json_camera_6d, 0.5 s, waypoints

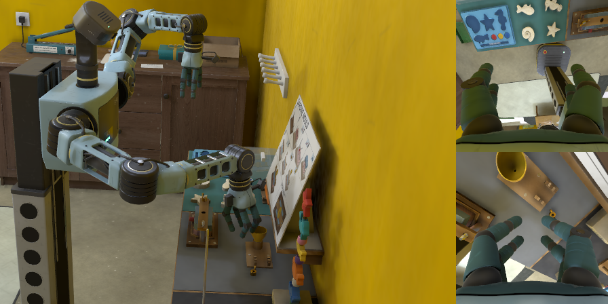R 40 218 1748, 5 91 41, 64 28 -72, 28, tips 18 -22 131, 19 22 131, -19 23 131, -19 -22 131. L -126 -215 2084, -7 92 40, -12 39 -91, 112, tips 19 66 131, 19 -66 131, -19 -66 131, -19 66 131. Base. Camera 1011, 6 -92 -40
{"right": {"position": [0.040, 0.218, 1.748], "rotation": [0.768, -0.296, 0.567, 0.638, 0.284, -0.716], "gripper": 0.028, "thumb": [0.018, -0.022, 0.131], "index": [0.019, 0.022, 0.131], "middle": [-0.019, 0.023, 0.131], "ring": [-0.019, -0.022, 0.131]}, "left": {"position": [-0.126, -0.215, 2.084], "rotation": [0.991, 0.107, -0.084, -0.119, 0.387, -0.914], "gripper": 0.112, "thumb": [0.019, 0.066, 0.131], "index": [0.019, -0.066, 0.131], "middle": [-0.019, -0.066, 0.131], "ring": [-0.019, 0.066, 0.131]}, "base": [0.000, 0.000, 0.000]}

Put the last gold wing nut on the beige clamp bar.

{"right": {"position": [0.067, 0.263, 1.707], "rotation": [0.393, -0.399, 0.828, 0.916, 0.095, -0.390], "gripper": 0.028, "thumb": [0.019, -0.022, 0.131], "index": [0.019, 0.023, 0.130], "middle": [-0.019, 0.023, 0.131], "ring": [-0.019, -0.022, 0.130]}, "left": {"position": [-0.126, -0.215, 2.083], "rotation": [0.991, 0.107, -0.083, -0.119, 0.388, -0.914], "gripper": 0.112, "thumb": [0.019, 0.066, 0.131], "index": [0.019, -0.066, 0.131], "middle": [-0.019, -0.066, 0.131], "ring": [-0.019, 0.066, 0.131]}, "base": [0.000, 0.000, 0.000]}
